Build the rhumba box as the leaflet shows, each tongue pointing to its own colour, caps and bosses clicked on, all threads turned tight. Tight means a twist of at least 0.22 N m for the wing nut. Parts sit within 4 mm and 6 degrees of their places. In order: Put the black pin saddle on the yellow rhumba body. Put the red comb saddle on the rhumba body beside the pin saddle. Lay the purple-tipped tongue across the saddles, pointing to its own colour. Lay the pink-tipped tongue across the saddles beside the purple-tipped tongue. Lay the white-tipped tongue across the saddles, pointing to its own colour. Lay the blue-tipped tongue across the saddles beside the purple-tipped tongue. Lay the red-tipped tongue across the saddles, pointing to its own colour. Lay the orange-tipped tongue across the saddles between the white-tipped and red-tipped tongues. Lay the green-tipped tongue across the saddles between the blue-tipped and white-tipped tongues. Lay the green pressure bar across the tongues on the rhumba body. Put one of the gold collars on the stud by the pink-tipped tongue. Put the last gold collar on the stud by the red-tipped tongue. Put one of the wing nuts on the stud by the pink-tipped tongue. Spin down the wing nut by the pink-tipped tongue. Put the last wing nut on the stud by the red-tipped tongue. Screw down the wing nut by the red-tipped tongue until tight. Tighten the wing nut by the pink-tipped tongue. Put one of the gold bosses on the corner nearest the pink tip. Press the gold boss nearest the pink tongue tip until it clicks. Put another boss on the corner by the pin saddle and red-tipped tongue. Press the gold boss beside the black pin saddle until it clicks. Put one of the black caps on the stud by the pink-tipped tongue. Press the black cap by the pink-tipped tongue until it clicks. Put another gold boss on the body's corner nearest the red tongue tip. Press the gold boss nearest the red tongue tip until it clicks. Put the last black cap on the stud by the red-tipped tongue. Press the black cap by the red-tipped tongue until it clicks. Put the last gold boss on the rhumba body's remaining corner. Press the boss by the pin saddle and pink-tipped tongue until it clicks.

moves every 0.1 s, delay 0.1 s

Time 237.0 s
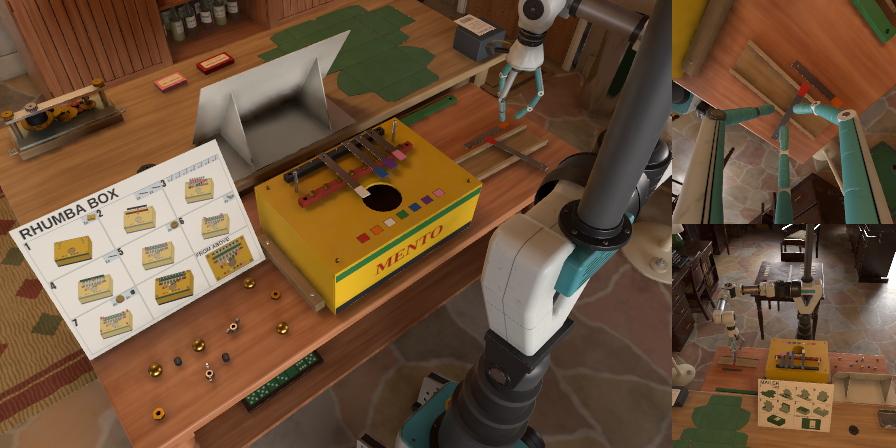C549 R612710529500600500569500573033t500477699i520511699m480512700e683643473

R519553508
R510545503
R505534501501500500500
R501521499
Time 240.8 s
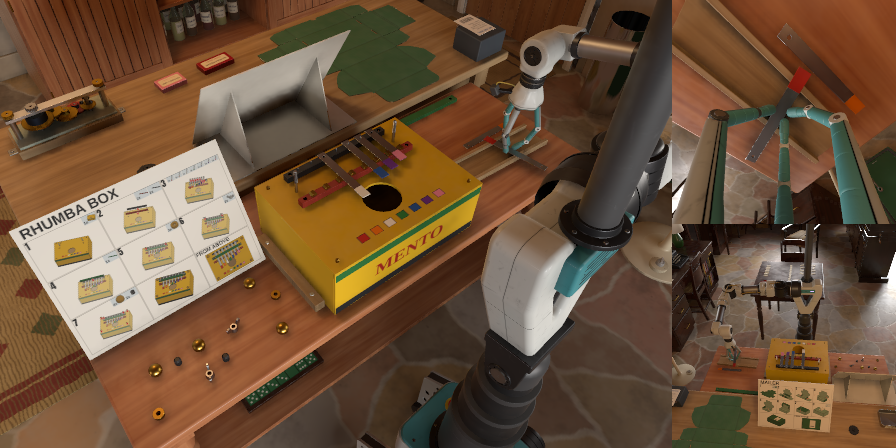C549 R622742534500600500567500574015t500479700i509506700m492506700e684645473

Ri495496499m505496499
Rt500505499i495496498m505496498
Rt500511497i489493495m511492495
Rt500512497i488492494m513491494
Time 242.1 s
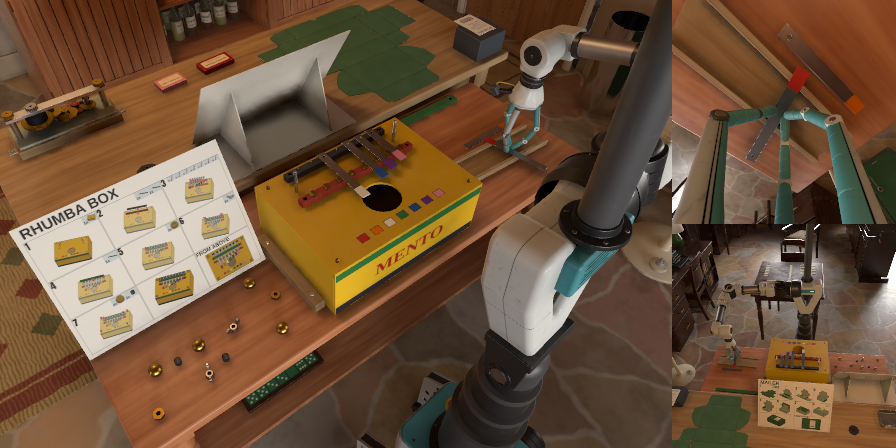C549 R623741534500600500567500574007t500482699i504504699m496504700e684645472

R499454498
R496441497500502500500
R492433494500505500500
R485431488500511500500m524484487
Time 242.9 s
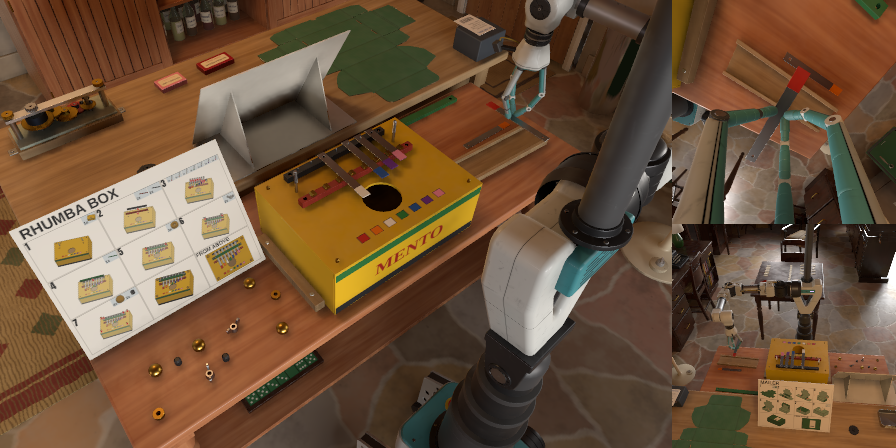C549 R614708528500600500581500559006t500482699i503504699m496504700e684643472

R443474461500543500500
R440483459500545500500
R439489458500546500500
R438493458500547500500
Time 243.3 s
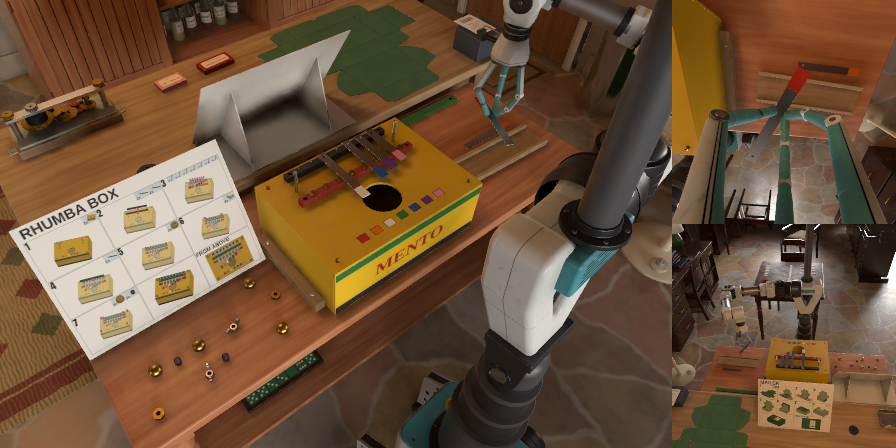C549 R597701517500600500598500518006t500482699i503504699m496504700e677643479

R438494457499547500500
R438495457499547501500e458487526
R438495457499547501500
R438494458500548501500
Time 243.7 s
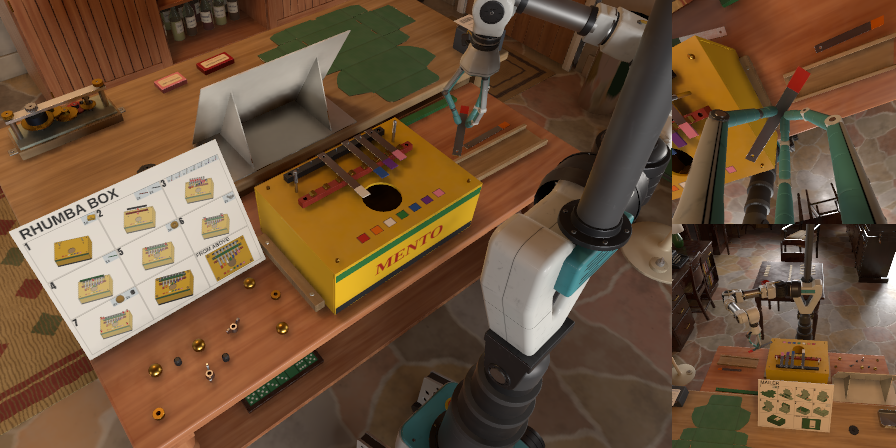C549 R577699504500600500595500469006t500482699i503504699m496504700e664644488

R437494457500549500500
R437495457500548500500
R437495457500547500500
R438494457500547501500e437491516
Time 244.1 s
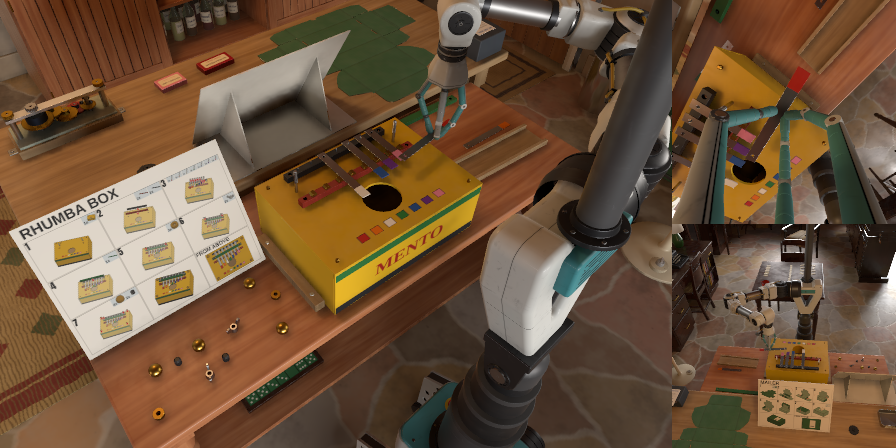C549 R558698491500600500568500426006t500482699i503504699m496504700e647639496

R438494457500547501500
R438494458500547501500
R438495458500547501500
R438495458500548501500
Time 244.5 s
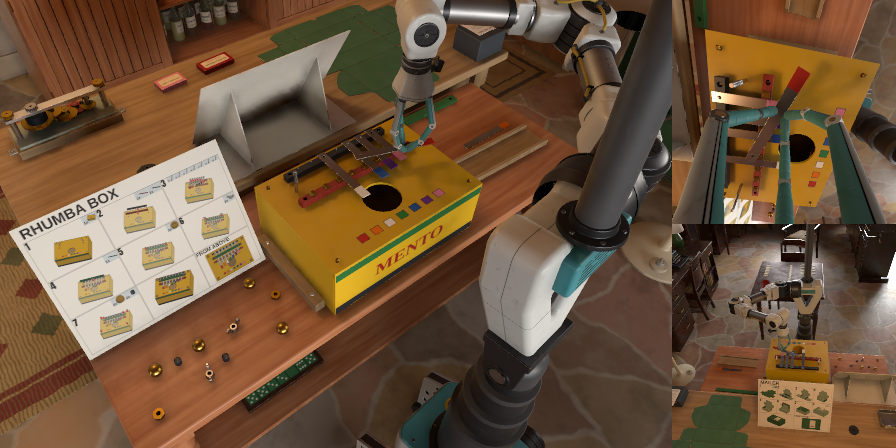C549 R538697479500600500524500403006t500482699i503504699m496504700e626636500

R438495457500548501500
R438494457500547501500e431489492
R438494457499547500500
R438494458499547500500
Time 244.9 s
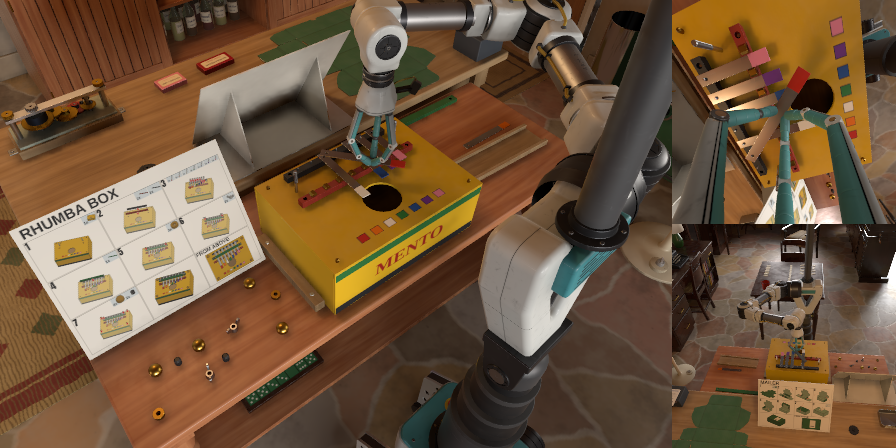C549 R519695466500600500473500404006t500482699i503504699m496504700e603633500

R439495458500547501500
R444501462500542501500
R455510468500534501500
R469518478500524501500
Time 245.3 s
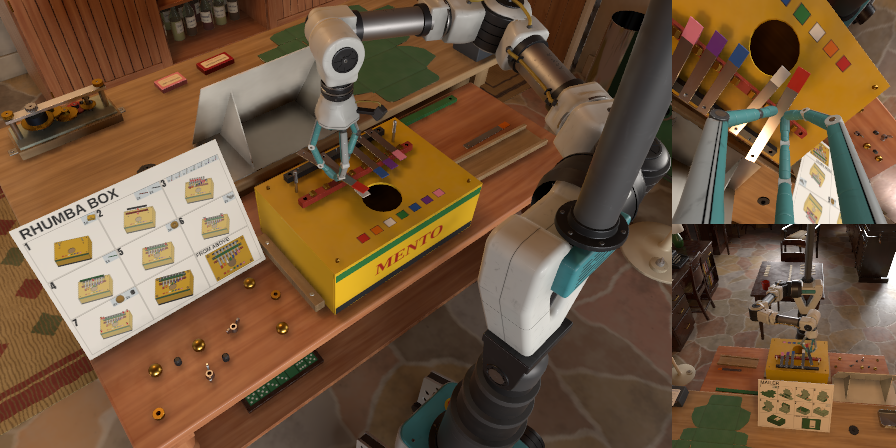C549 R502694455500600500435500424006t500482699i503504699m496504700e581630494

R483520487500514501500
R493515494
R498508497
hold
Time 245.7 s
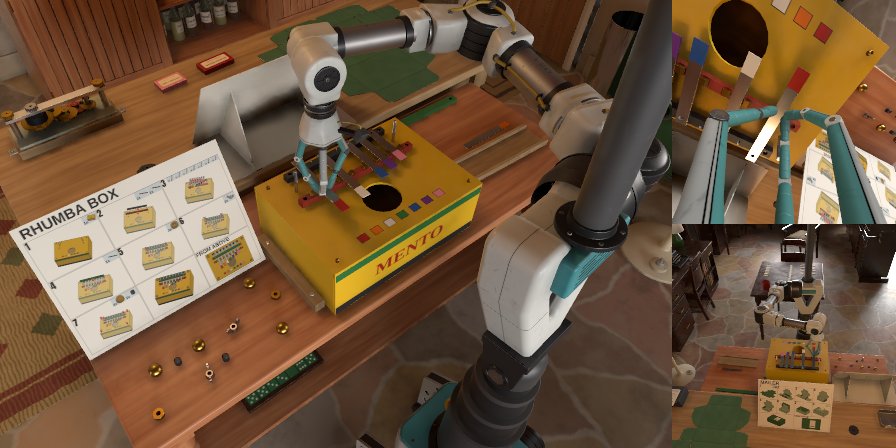C549 R494701449500600500421500439006t500482699i503504699m496504700e573632491

hold
hold
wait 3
R500503499501500499500
R500506499
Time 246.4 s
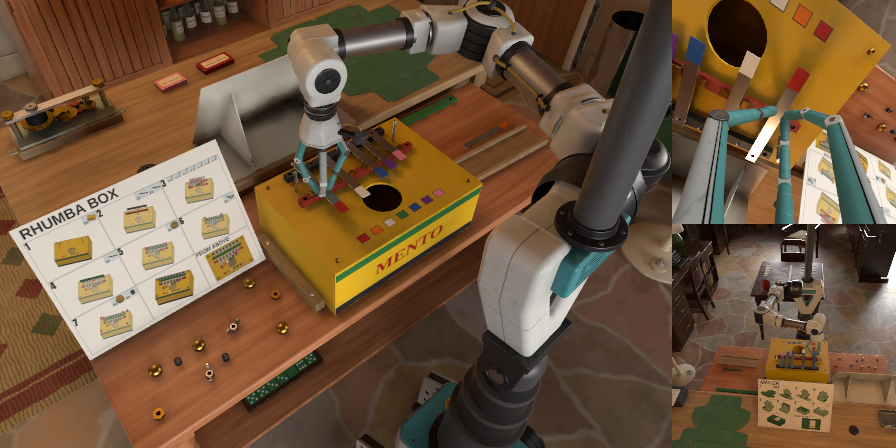C549 R494701449499600500421499439006t500482699i503504699m496504700e573633491

R500509498
R500509498
R501507498
hold
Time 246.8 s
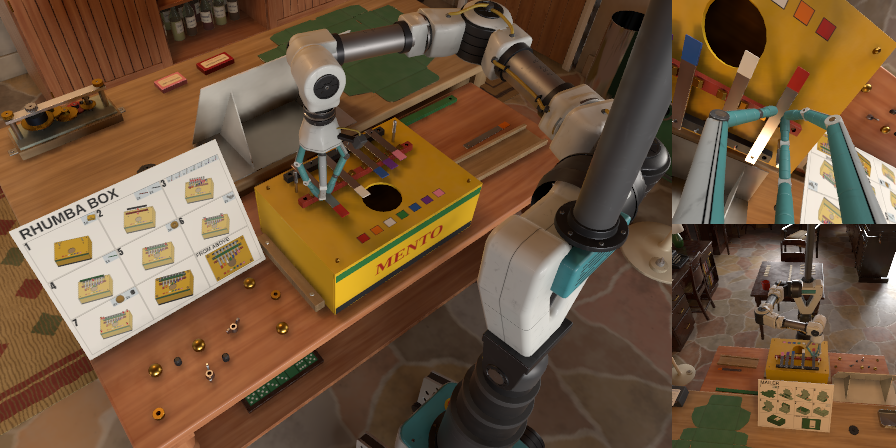C549 R494704449500600500420500439006t500482699i503504699m496504700e573634491

hold
hold
hold
Rt500517495i481487490m520487489
Rt500509498i495495496m506495495
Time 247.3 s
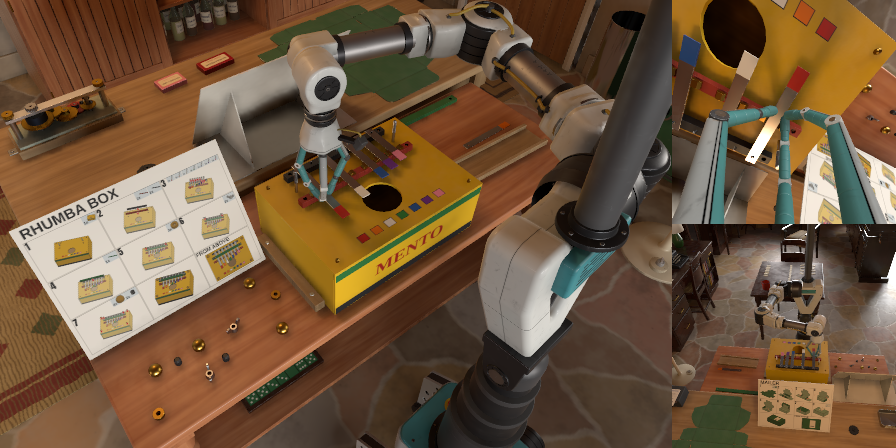C549 R494704449500600500421500439006t500482699i504504699m496504700e573634491

Rt500499500i510504499m490504499
Rt500495501i516507501m484507501
Rt500494501m484507502
Rt500495501m483508503
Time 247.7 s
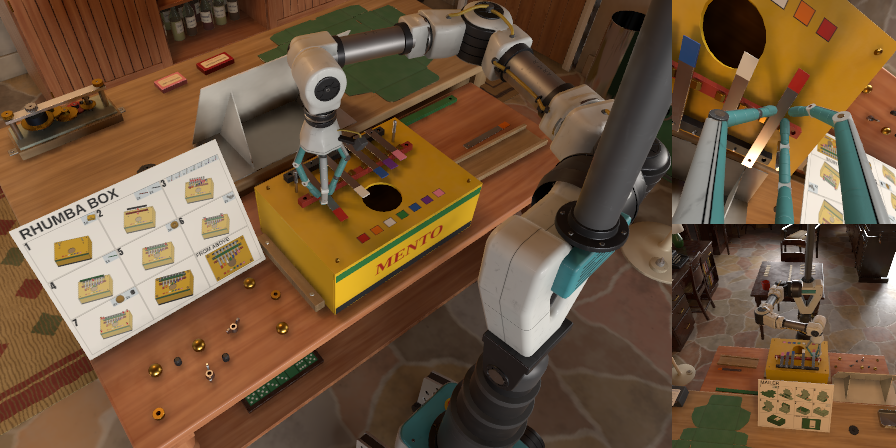C549 R495705449500600500421500439020t500479699i516509699m492506697e573634491

Rt500499500m482508503
Rm481508504
R498495500m480508505
R498486501m480508505
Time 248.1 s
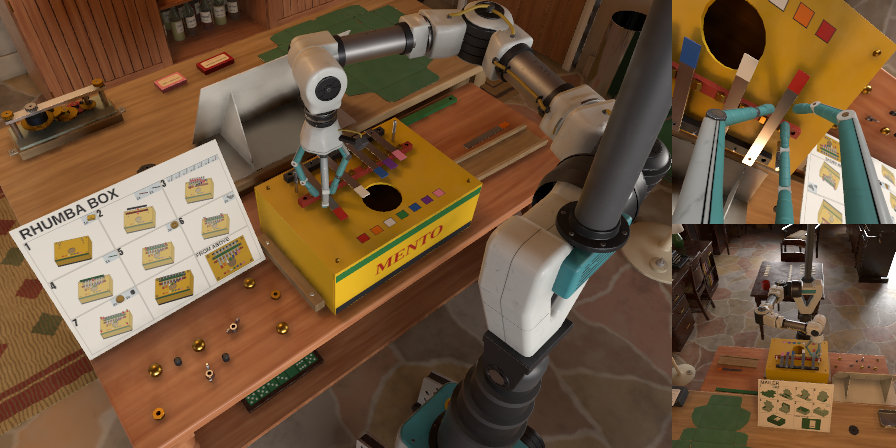C549 R495704449500600500421500439027t500477700i519511700m488509696e573634491

R502472504500498500500m479508505
R509459509500496499500m482506504
R522455517500491500500m505498500
R536463528500486500500m512495498
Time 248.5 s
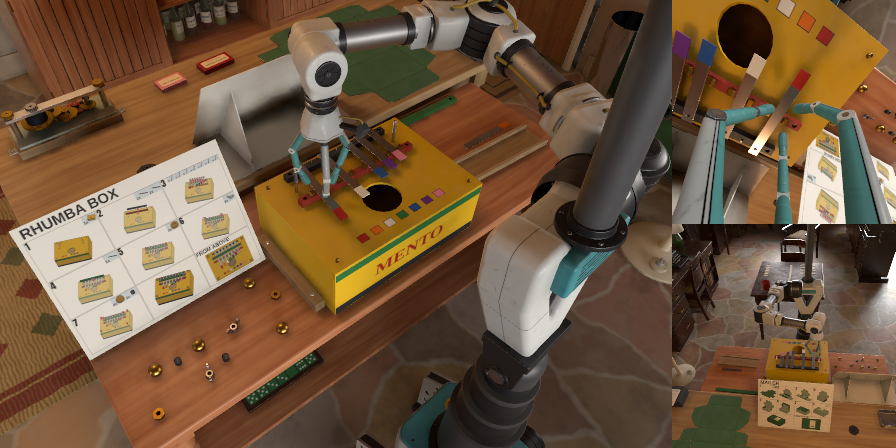C549 R495698450500600500422500438042t500477700i519511700m467517701e574631491

R547479539500482500500m512495498
R554492545500480500500
R556500547500478499500
R557504547500478499500e567508514
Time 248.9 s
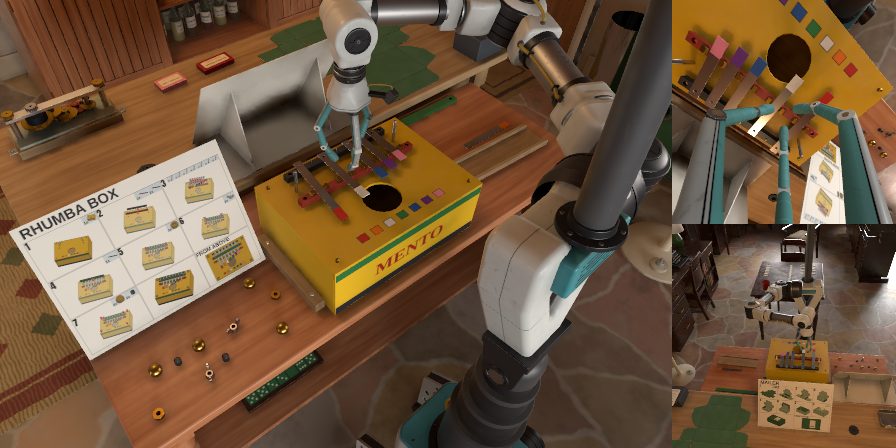C549 R510689463500600500435500424033t500477700i519511700m480511700e589628496

R557506547500478499500
R557506547500478499500
R557506547501478500500
R557506547501477500500
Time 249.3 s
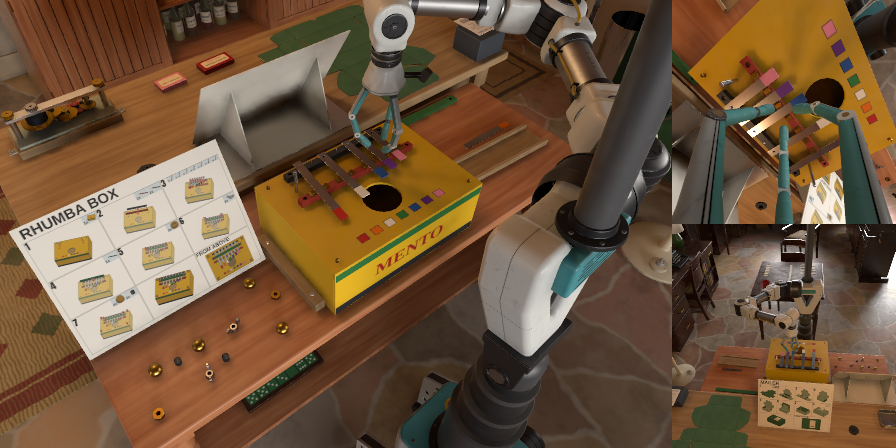C549 R528691478500600500455500411033t500477700i519511700m480511700e610631500

R557506547501477500500
R557506547500477499500
R557506547500478499500
R557505548500478499500
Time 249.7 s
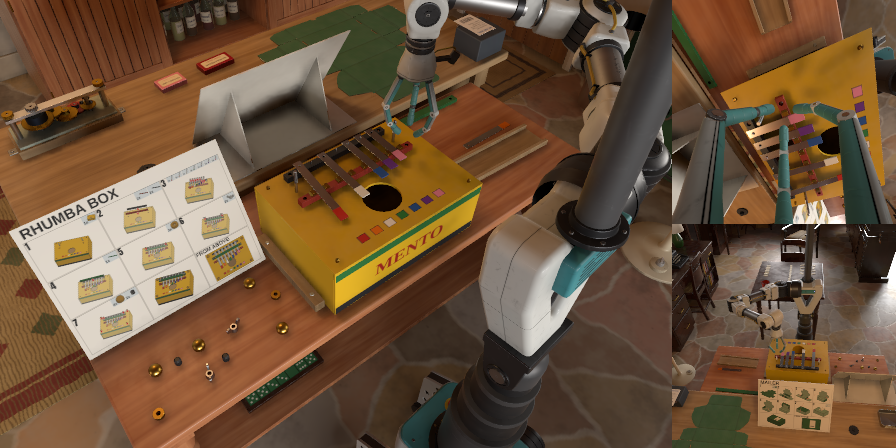C549 R545694494500600500478500402033t500477700i519511700m480511700e631635500

R557505548501478499500e553507485
R557505547501477500500e550504483
R557506547501477500500
R557506548500477500500
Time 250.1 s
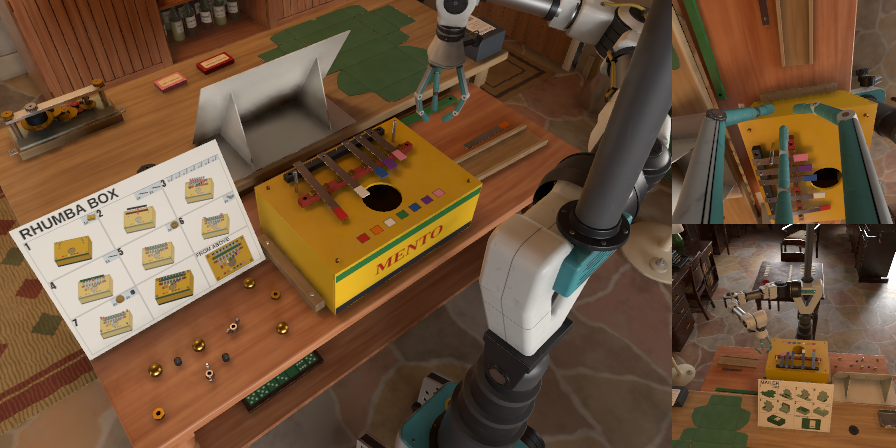C549 R563696509500600500502500400033t500477700i519511700m480511700e648638495

R557506548500478500500
R557506548500478499500
R557507547501478500500
R557509547501478500500
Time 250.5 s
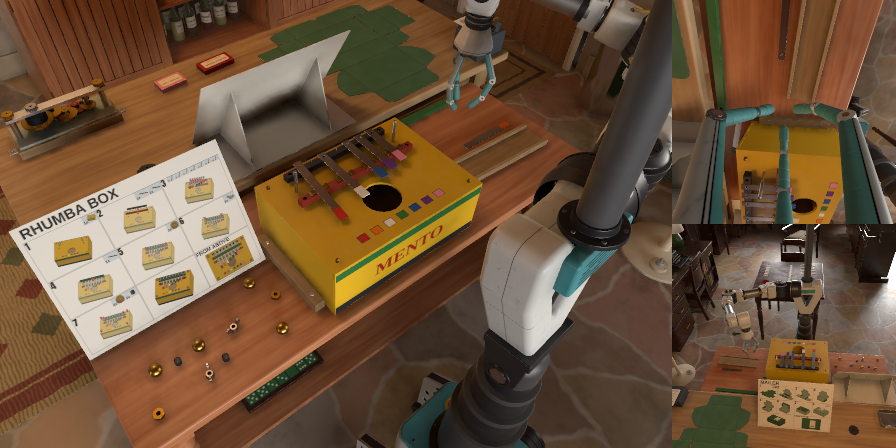C549 R581698525500600499526499403033t500477700i519511700m480511700e660640490

R555515545501478500500
R553524543501479500500
R547536539501481499500
R541547534501484499500
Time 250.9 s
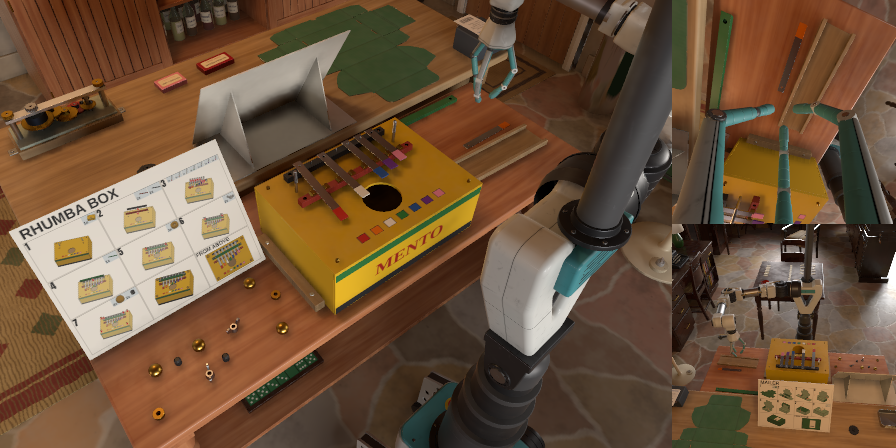C549 R596702538499600499545500411033t500477700i519511700m480511700e668641486

R532557526501487499500
R523564518501491500500
R515564511501494500500
R508560505
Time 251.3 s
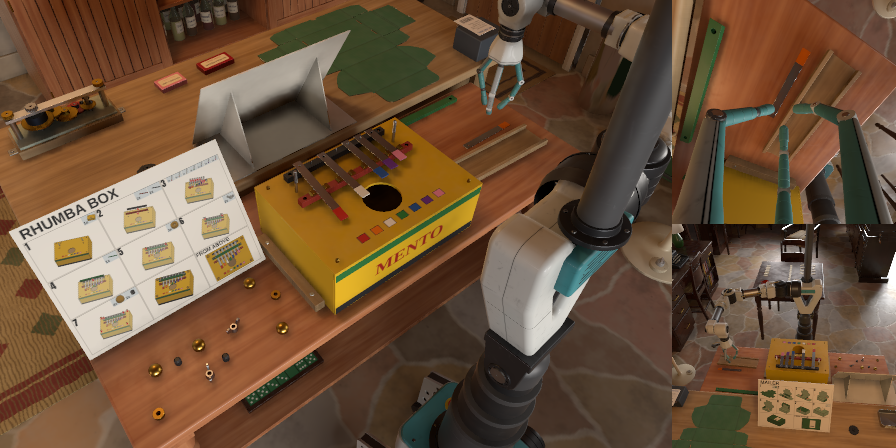C549 R608722548500600499559499419033t500477700i520511700m480511700e670645484

R503549501e496506503
R501536499e495506503
R500522498e497503502
R500511498
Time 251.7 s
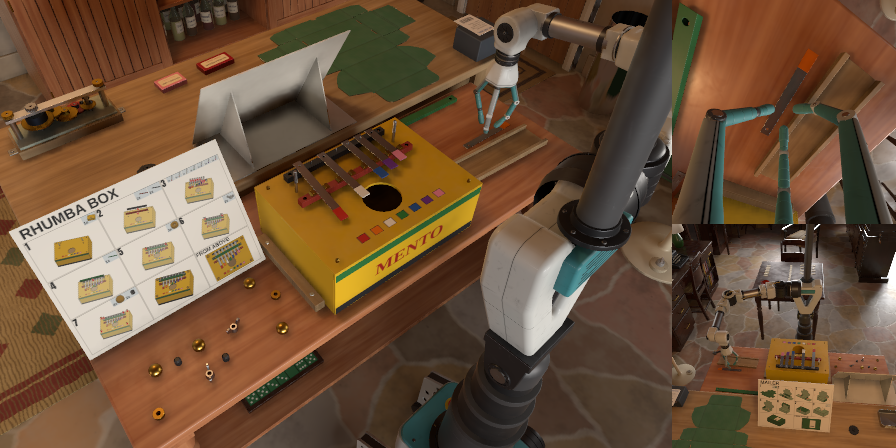C549 R609737549500600500560500420033t500477700i520511700m480511700e669647485

hold
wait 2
R500498499
hold
hold
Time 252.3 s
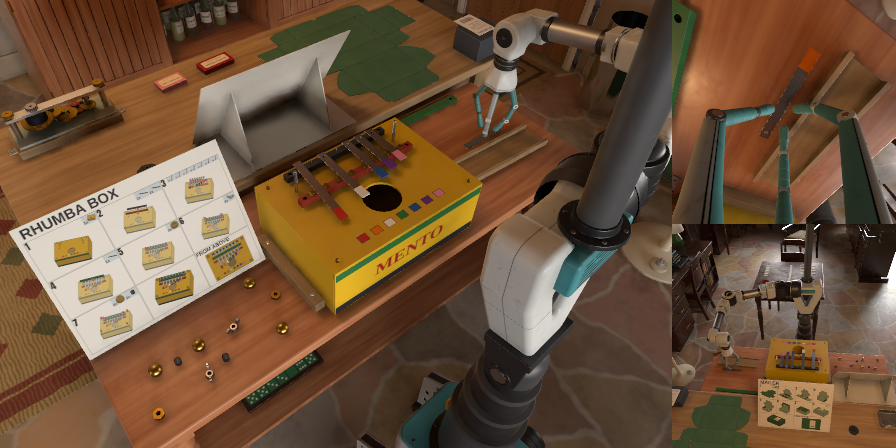C549 R609739549500600500560500420033t500477700i520511700m480511700e669648485

R500504498t500497500i503502500m497502500
R500510498
R500516498
R500517498
R501515498
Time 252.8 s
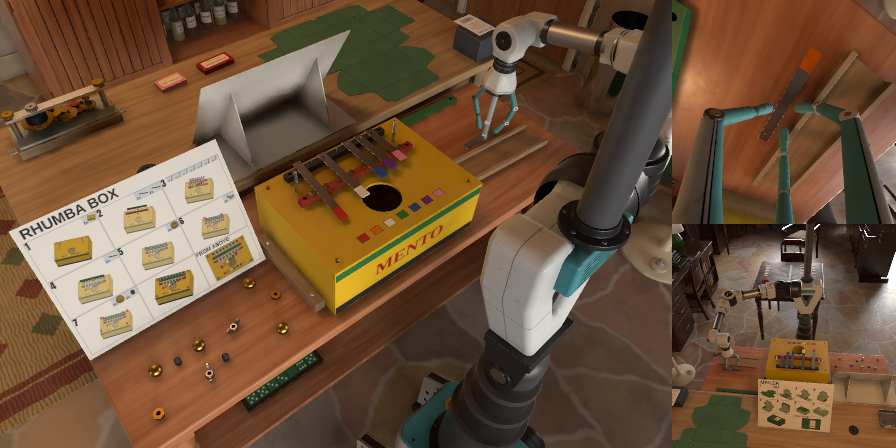C549 R609741549500600500560500420039t500474700i522513700m477513700e668648485

R500511498
hold
hold
hold
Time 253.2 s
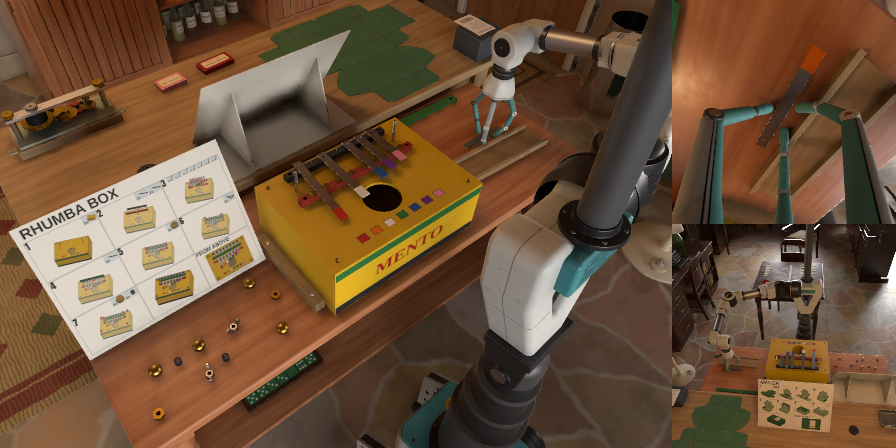C549 R609746549500600500560500420039t500474700i523513699m477513699e668649485

Rt500503500i498499500m502499500
Rt500505500i496498500m504498500
Rt500505500
Rt500505500i496498500m504497500
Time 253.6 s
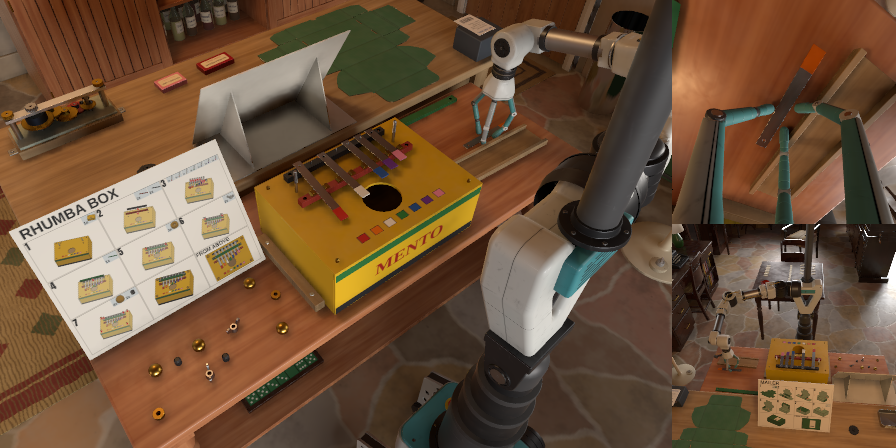C549 R609746549500600500560500420035t500477700i521512699m479512699e668649485

Rt500505500i496498500m504497500
Rt500505500i496498500
Rt500505500i496498500m504498500
Rt500505500i496498500m504498500
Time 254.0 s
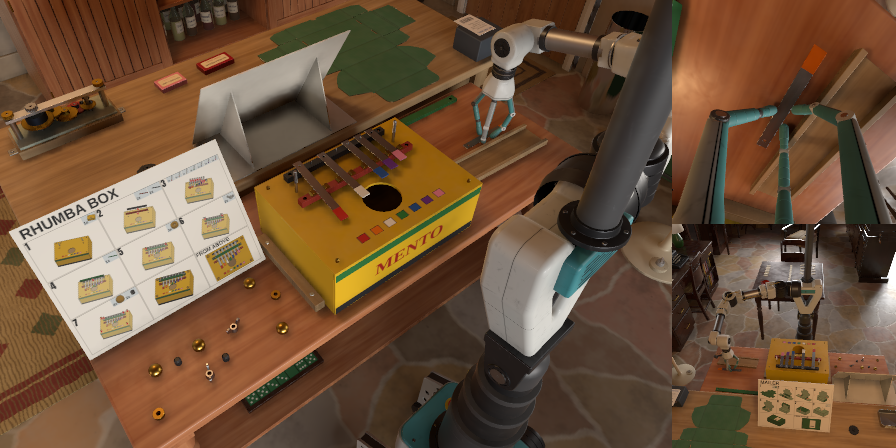C549 R609746549500600500560501420025t500481700i517510699m484510699e668649485

Rt500506499i496498500m504498500
Rt500501499i496497500m504497500
Rt500499500
Ri496497500m504497500
Rm504498500
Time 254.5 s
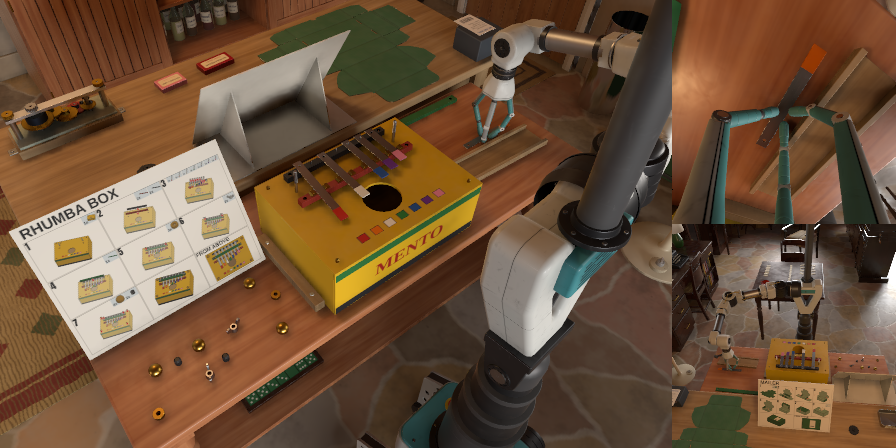C549 R609746549500600500560500420017t500484699i513508699m487508699e668649485

Ri500499500m504498500
Ri501500500m505497500
hold
Rm505497500
Rm505496500
hold
Rm505496499
Rt500503499i496498499m505496498
Rt500510497i487493495m514491494
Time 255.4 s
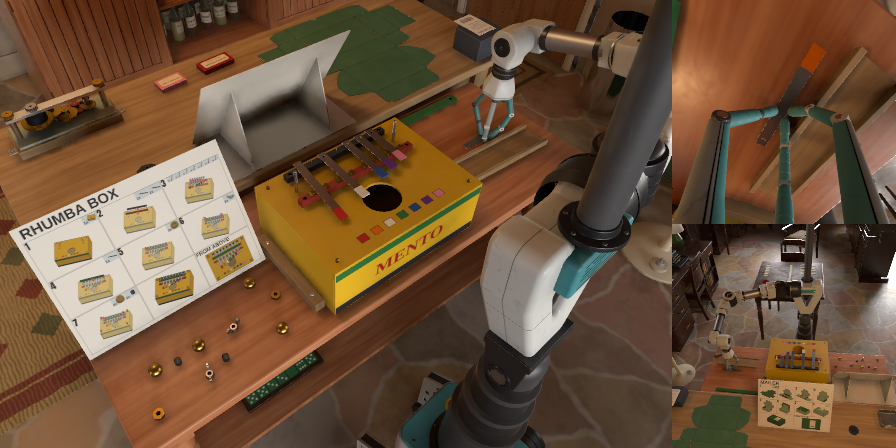C549 R609746549500600500560500420014t500483699i512507700m492506700e668649485

Rt500517494i479488490m522486489
Rt500519493i479486489m522484488
Ri481486490
hold
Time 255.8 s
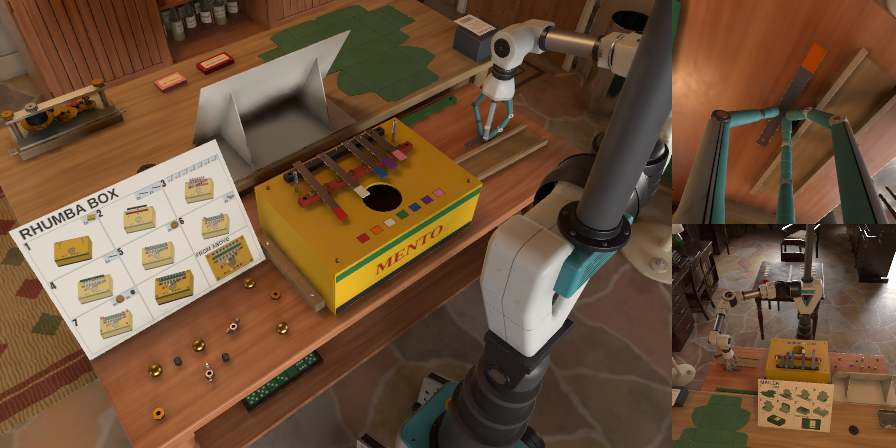C549 R609746549500600500560500420008t500485698i506507698m498507698e668649485

hold
R501491498
R501479498
R500460499
R499444498
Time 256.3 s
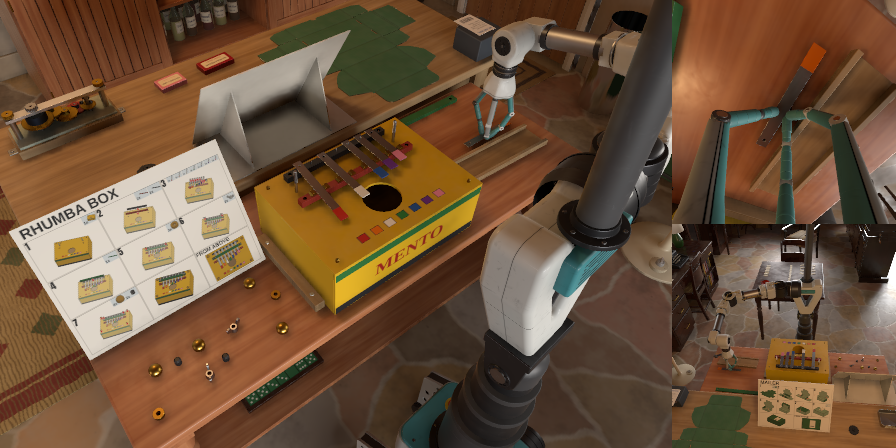C549 R609745549500600500560500420008t500484698i505507698m498507698e668649485

R498432497
R496426495500501500500
R489424490500504500500
R482426485500507500500
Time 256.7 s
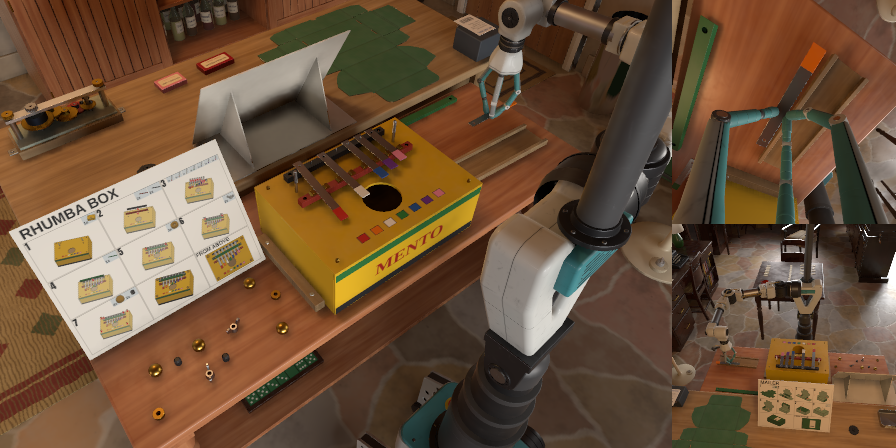C549 R609723549500600500560500420008t500484698i505507698m498507698e671646484

R472432477500511500500
R463440471500514500500e486487510
R454451464500518500500
R448461459499521499500
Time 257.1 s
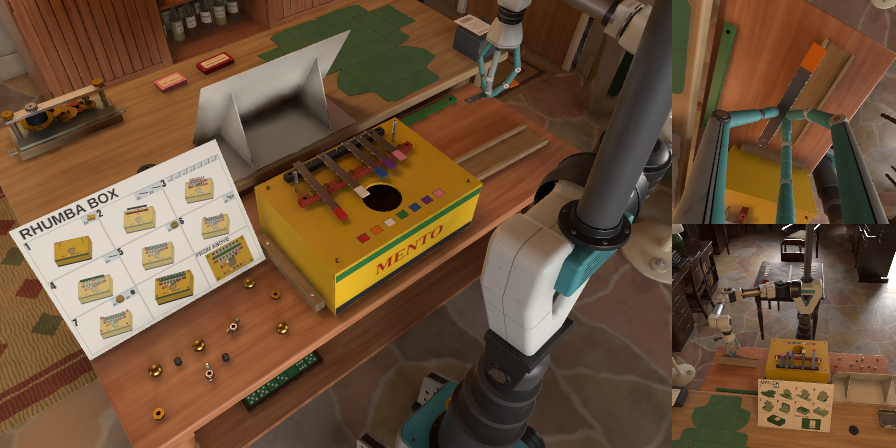C549 R600703542499600501550501413008t500484698i505507698m498507698e669642485

R443472456499522500500
R440479454499523500500
R439484453500524500500
R439486453500524500500e465493517
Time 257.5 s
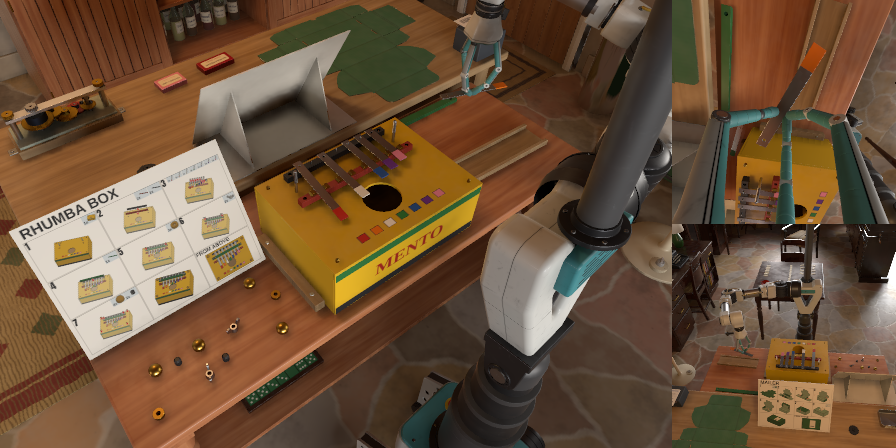C549 R582694529500600500528500404008t500484698i505507698m498507698e662639489

R439487452500525500500e461492517
R439487452500525500500e459489516
R439487452499525500500
R439487452499524501500
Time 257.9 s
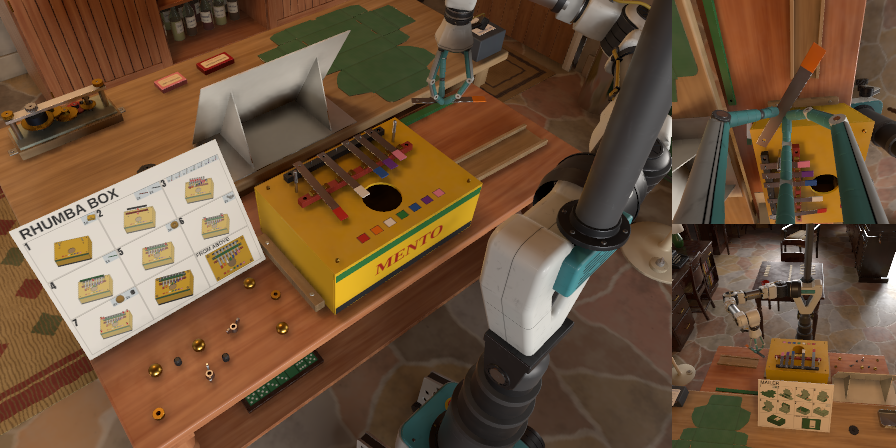C549 R563691515500600501502501400008t500484698i505507698m498507698e650637495

R439486453500524501500
R439486452500524501500
R439487452500525500500
R439487452500525500500
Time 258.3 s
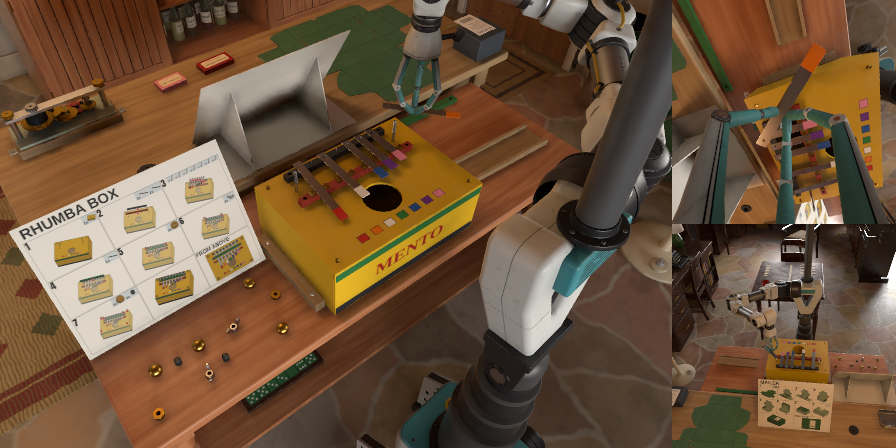C549 R544687500500600501476501403008t500484698i505507698m498507698e633633499

R439487453500525500500e439487502
R439487453500524501500e437485498
R439487453500524501500
R439488452500524501500
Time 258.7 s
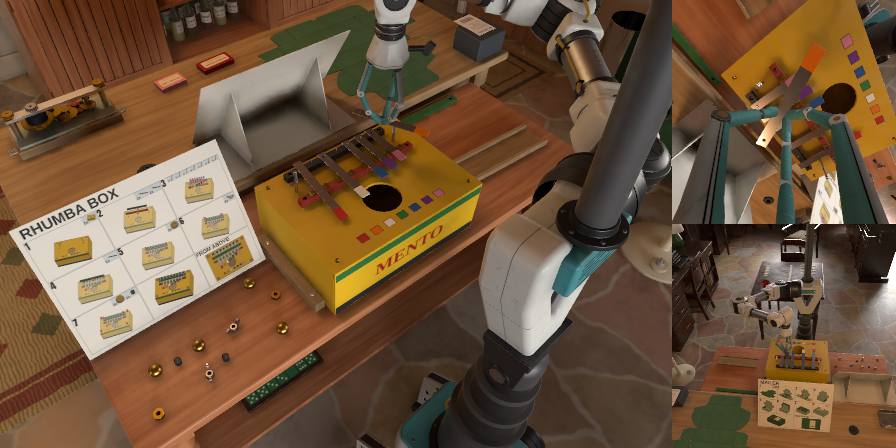C549 R525683486500600501452501412008t500484698i505507698m498507698e613629500

R439492452500524501500
R440499453500524501500
R446516457500522500500
R454532464500519500500
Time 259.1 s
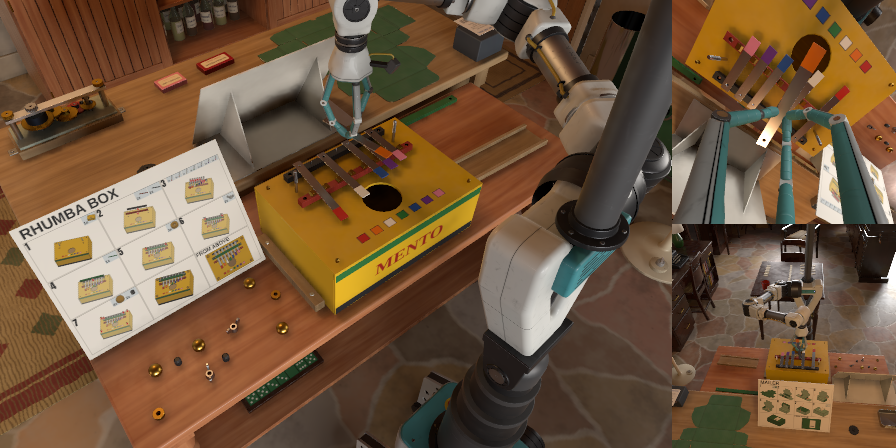C549 R506681472500600501431501428008t500484698i505507698m498507698e592625496

R468546475500513501500
R481549485500508501500
R492541492
R498530496
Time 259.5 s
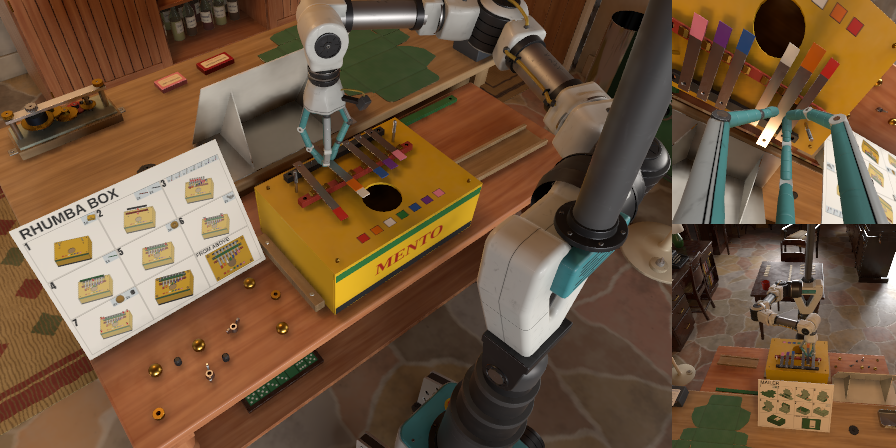C549 R496695464500600501421501439008t500484698i505507698m498507698e579630493

R500518497
R500508498
hold
hold
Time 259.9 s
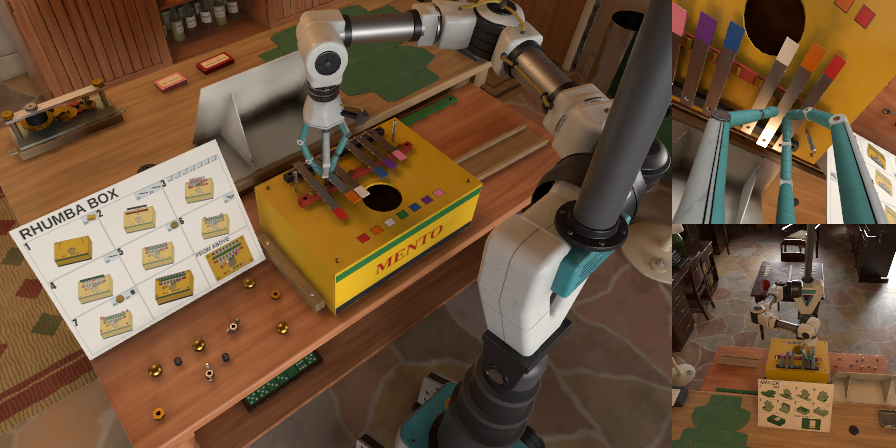C549 R496701464500600501421500439008t500484698i505507698m498507698e579634494

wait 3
R499502499499500499500
R499506499498501499500
R499509499
R499510499
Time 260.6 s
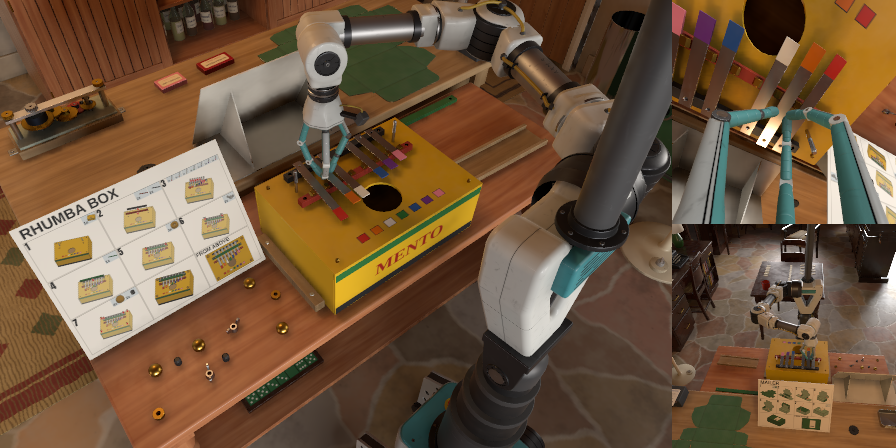C549 R495702464500600500421500439008t500484698i505507698m498507698e579634494

hold
R500503499
hold
hold
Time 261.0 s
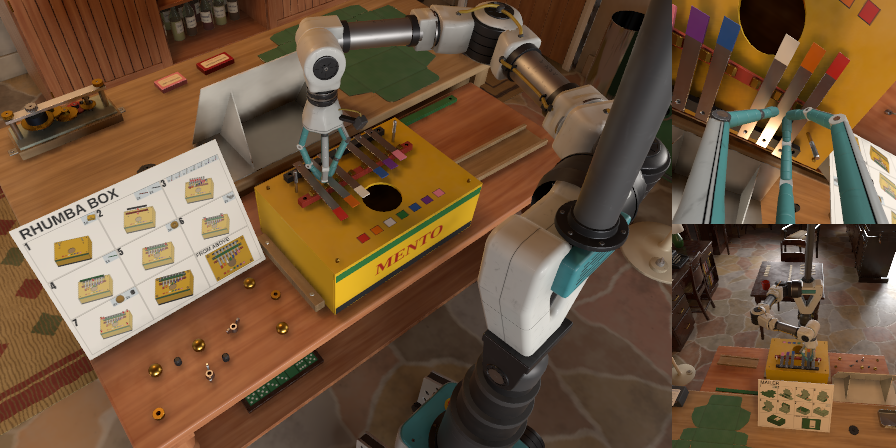C549 R495705464501600499420500440008t500484698i506507698m498507698e579636494

hold
Rt500516494i485488492m516485490
Rt500507498i496494497m503493496
Rt500496500i509502501m488502500
Rt500493501i514505502m483505501
Rt500492501i515505502m482506502
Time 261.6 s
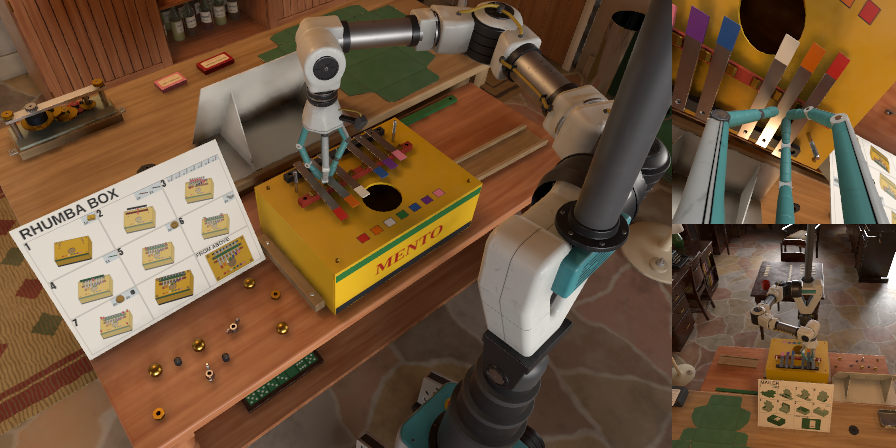C549 R495705464501600499420500440012t500484698i508507697m491507698e579636494

Rt500492502i515506503m492504501
Rt500498501i515506504m498501501
Rt500501500i515506504
R500496496i517506504
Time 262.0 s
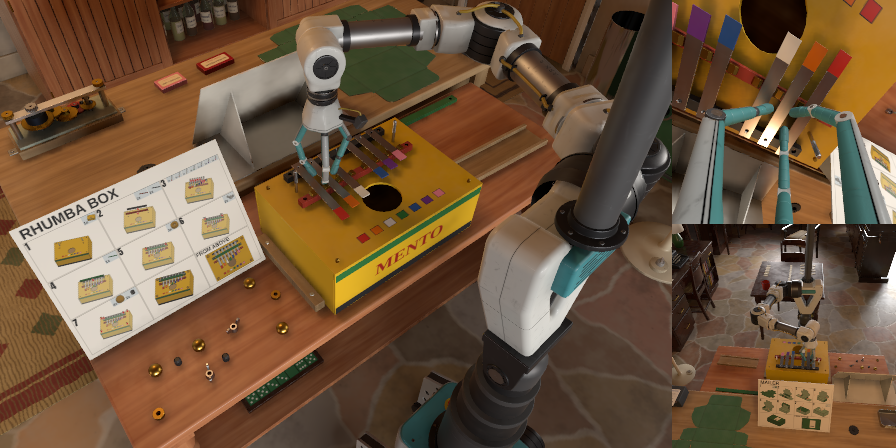C549 R495704464500600499420500440030t500476700i513509697m479512700e579636494

R499488496i518507504
R493482494502500501500i518507504m501500500
R484481491504501504500i517506504
R477484491506502506500i501500500
